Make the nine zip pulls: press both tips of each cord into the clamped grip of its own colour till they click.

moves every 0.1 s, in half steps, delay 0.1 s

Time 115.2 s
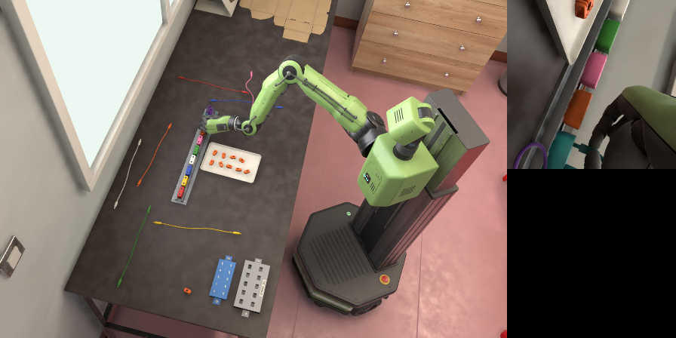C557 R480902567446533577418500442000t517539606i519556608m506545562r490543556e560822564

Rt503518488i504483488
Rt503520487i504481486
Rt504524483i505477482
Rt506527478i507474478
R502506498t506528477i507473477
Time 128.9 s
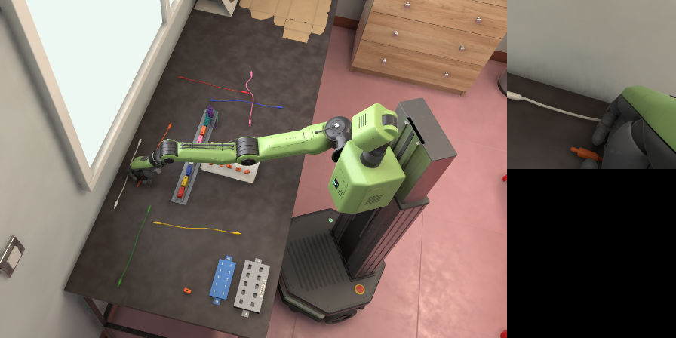C557 R421917496490596474407500538010t518529606i518565608m506544574r490540566e523874508

R500510500t500502500i500498500
Rt500503499i501496499m500500499r500500499
Rt500507497i501492496m500500497r500500497
Rt501512495i502488494
R500502500t501512494i502489494m500500497r500500497
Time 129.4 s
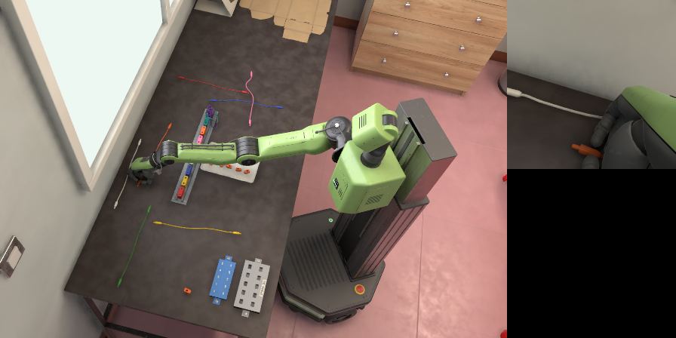C557 R421918496490596474407500538002t518534605i519559606m506544573r490540565e523874508

Rt501508497i501492497m500500497r500500497
Rt500503499i500496499m500500497
Rt500501500i500497499m500500497r500500497
Rm500500497r500501497
Rt500504499i501495498m500500497
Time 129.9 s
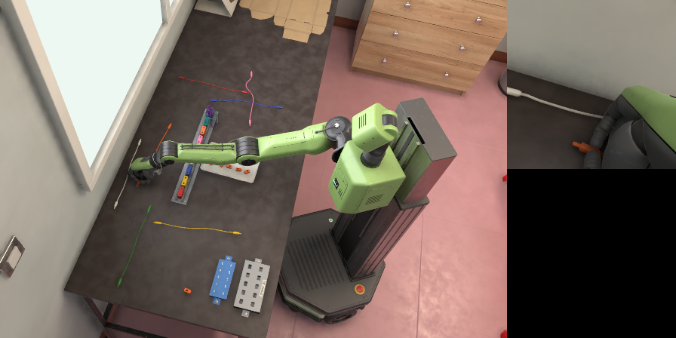C557 R421918496489596474407500538000t518538604i519557606m507544568r490540560e523874508

Rm500500497r500501498
Rm500500497r500501498
Ri501495498m500501498
Rm500501498r500501499
Rt500506498i501493497m500501499r500501499
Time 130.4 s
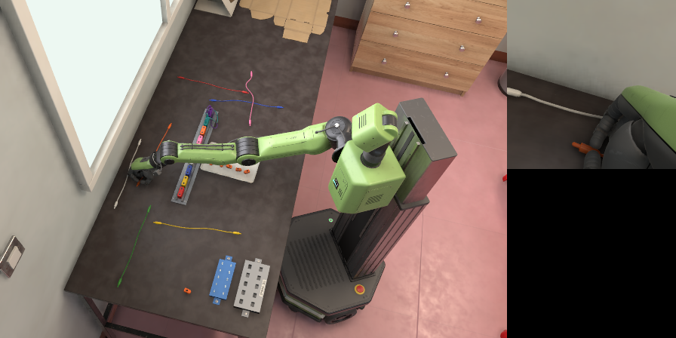C557 R421918496489596474407500538000t518538604i519556607m507544564r490542557e523874508

Rt500507497i501492496
Rt501508497i502491495
Rt501509496i502490494r500501500
Rt501511495i502489493
R500498500t502512494i502488492
R500486500502498500500
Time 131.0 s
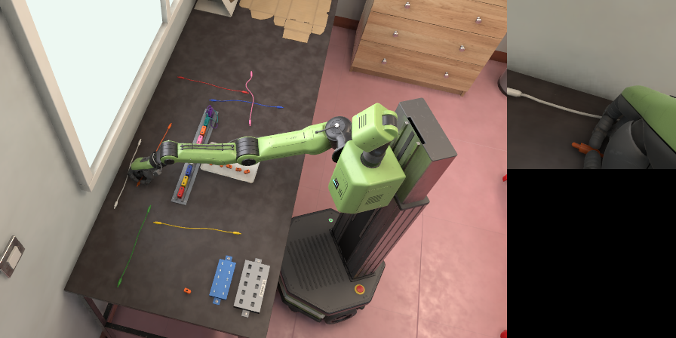C557 R421918496490596474407500538000t518538605i520556607m507545563r490543556e523874508

R500472500t501508496i500490494
R500458502504494504500t500504498i501494496r500500499
R500450504509490505500t500503499
R501446506515484507500
R501438506519480510500i501495497
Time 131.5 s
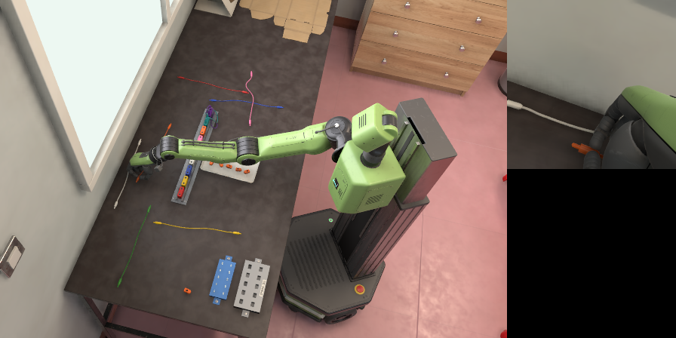C557 R421909497489597478405496532000t518537605i519556607m507545563r490543555e523875509

R503432508521478512500
R505430510524478514500t500505498i501494497r500500501
R505428510524478514500
R505428508524478514500
R505428508526478513500
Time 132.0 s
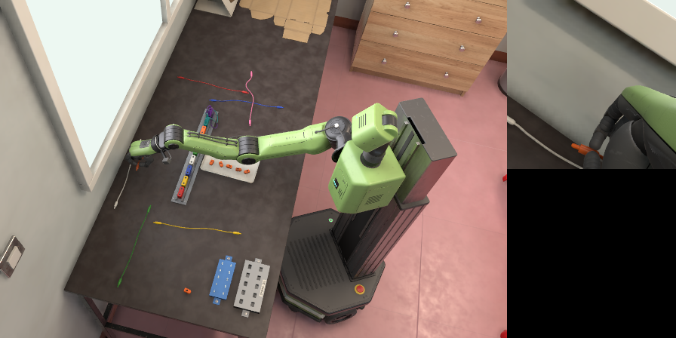C557 R422890500480598496402480510000t518537605i519556607m507545563r490543556e523876510

R505430512526480515500
R505430514526482515500
R508432515526482515500
R508432515528482515500
R508432517528484513500
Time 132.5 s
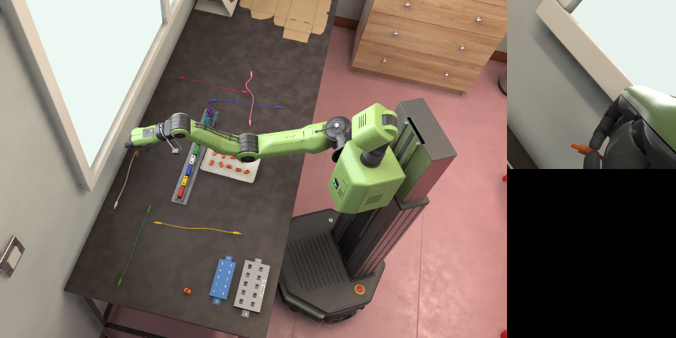C557 R423871504465593514407467485000t518537606i519556607m507545563r490543556e523874512

R508432519528486513500
R508432519528486515500
R508434517530486515500
R508434517530486515500
R508434515530488515500
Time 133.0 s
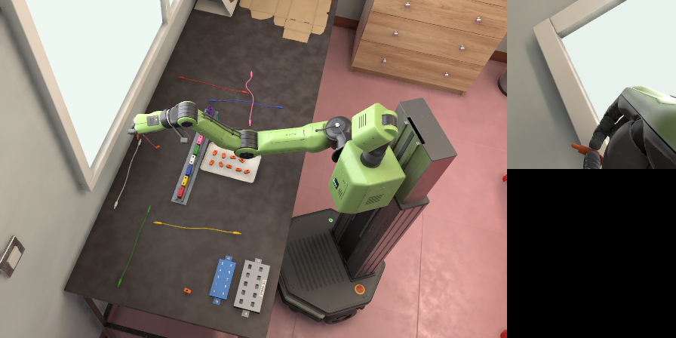C557 R425852510450580532415462463000t518537606i519556607m507545563r490543556e522871514

R507434513528490515500
R505440512526490515500
R505446508524492514500
R502454504521492510500
R502468502515494509500
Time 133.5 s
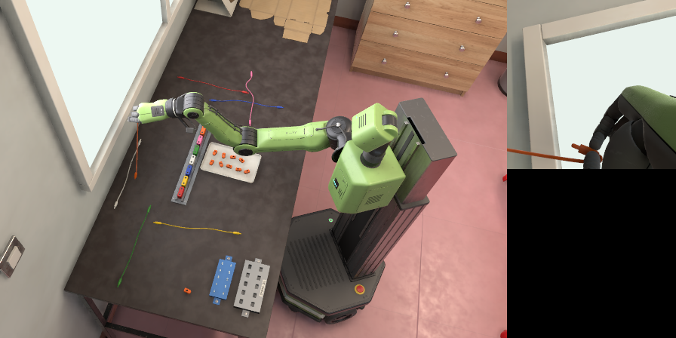C557 R426835513437563544425463446000t518537606i519556607m507545563r490543556e521867514

R502486500
R500496502
R500498502500500500500
hold
hold
